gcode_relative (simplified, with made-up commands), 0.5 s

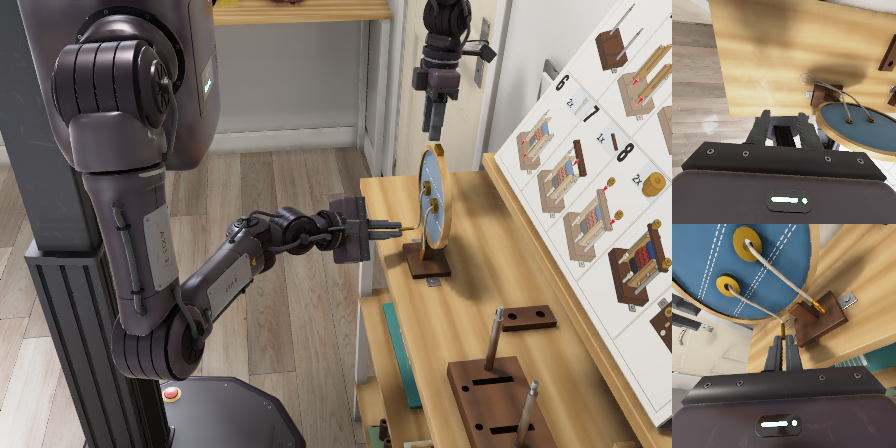R 422 79 58, 84 44 -32, 9 -70 -71, 4. L 494 229 179, -6 -19 -98, 13 -98 18, 39. Base. Camera 313 -899 809, 0 80 -60, 100 0 1

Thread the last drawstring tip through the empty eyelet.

T1 G91 G1 X0.3 Y0.1 Z0.3 A0.0 B0.0 C0.0 S21.5
